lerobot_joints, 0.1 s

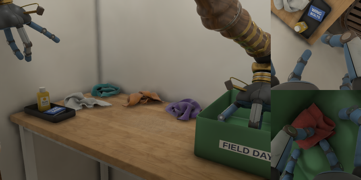R joints 23 23 0 44 -10 -96 -18, 478 -461 34, -50 2 -87, 86 -4 -50, 27, tips 0 -19 179, 80 0 179, 0 28 178, -80 0 179. L joints -3 -39 11 139 9 -86 75, 320 299 257, 26 0 -97, -17 -98 -4, 41, tips 0 30 179, 146 0 158, 0 -30 179, -144 0 160. Torso joints 691. Base. Camera -181 -481 339, 83 50 -25, 52 -86 0
{"right_j1.pos": 22.6, "right_j2.pos": 23.4, "right_j3.pos": 0.3, "right_j4.pos": 44.4, "right_j5.pos": -10.1, "right_j6.pos": -96.1, "right_j7.pos": -18.5, "right_grip.pos": 14, "right_thumb_x.pos": 0.0, "right_thumb_y.pos": -18.7, "right_thumb_z.pos": 178.9, "right_index_x.pos": 80.4, "right_index_y.pos": 0.0, "right_index_z.pos": 179.0, "right_middle_x.pos": 0.0, "right_middle_y.pos": 28.4, "right_middle_z.pos": 177.5, "right_ring_x.pos": -80.4, "right_ring_y.pos": 0.0, "right_ring_z.pos": 178.9, "left_j1.pos": -3.0, "left_j2.pos": -38.6, "left_j3.pos": 11.5, "left_j4.pos": 138.9, "left_j5.pos": 8.6, "left_j6.pos": -85.9, "left_j7.pos": 75.3, "left_grip.pos": 21, "left_thumb_x.pos": 0.0, "left_thumb_y.pos": 30.0, "left_thumb_z.pos": 178.7, "left_index_x.pos": 145.8, "left_index_y.pos": 0.1, "left_index_z.pos": 157.5, "left_middle_x.pos": -0.1, "left_middle_y.pos": -30.2, "left_middle_z.pos": 178.9, "left_ring_x.pos": -143.6, "left_ring_y.pos": 0.0, "left_ring_z.pos": 159.7, "t1.pos": 691.0, "forward.pos": 0.0, "left.pos": 0.0, "turn_left.pos": 0.0}

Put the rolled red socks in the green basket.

{"right_j1.pos": 22.6, "right_j2.pos": 23.5, "right_j3.pos": 0.3, "right_j4.pos": 44.7, "right_j5.pos": -10.1, "right_j6.pos": -96.3, "right_j7.pos": -18.5, "right_grip.pos": 16, "right_thumb_x.pos": 0.0, "right_thumb_y.pos": -19.8, "right_thumb_z.pos": 179.5, "right_index_x.pos": 80.1, "right_index_y.pos": 0.0, "right_index_z.pos": 178.9, "right_middle_x.pos": 0.0, "right_middle_y.pos": 31.9, "right_middle_z.pos": 178.6, "right_ring_x.pos": -80.0, "right_ring_y.pos": 0.0, "right_ring_z.pos": 178.9, "left_j1.pos": -3.0, "left_j2.pos": -38.6, "left_j3.pos": 11.5, "left_j4.pos": 138.9, "left_j5.pos": 8.6, "left_j6.pos": -85.9, "left_j7.pos": 75.3, "left_grip.pos": 21, "left_thumb_x.pos": 0.0, "left_thumb_y.pos": 30.2, "left_thumb_z.pos": 178.8, "left_index_x.pos": 145.8, "left_index_y.pos": 0.1, "left_index_z.pos": 157.6, "left_middle_x.pos": -0.1, "left_middle_y.pos": -30.4, "left_middle_z.pos": 178.9, "left_ring_x.pos": -146.9, "left_ring_y.pos": 0.0, "left_ring_z.pos": 156.5, "t1.pos": 690.9, "forward.pos": 0.0, "left.pos": 0.2, "turn_left.pos": 0.0}
